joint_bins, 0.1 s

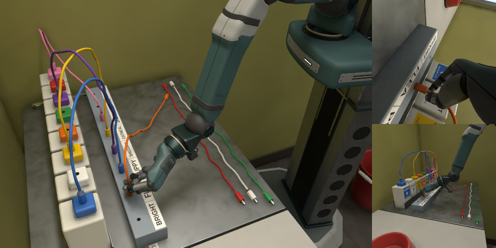R joints -29 68 90 -47 -72, 687 316 89, 86 -18 -47, 20 98 0, 0, tips 14 38 123, 17 52 125, 7 44 67. Torso joints 742. Base. Camera 636 862 726, -13 -76 -64, -99 16 1

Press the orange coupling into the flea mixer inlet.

127 126 133 125 128 42 128 126 128 128 131 128 128 128 128 128 128 128 128
